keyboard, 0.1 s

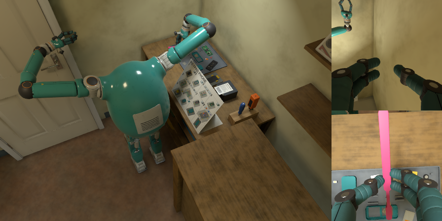R 69 1291 1526, -27 96 -10, -42 -2 91, 7, tips 0 -12 145, 12 12 146, -12 12 146. L -622 994 1316, 68 1 73, -73 1 68, 22, tips 0 20 146, 12 -19 147, -12 -19 147. Base. Camera 2275, -2 82 58, 100 3 0

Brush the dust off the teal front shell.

R> d1 f20 x7
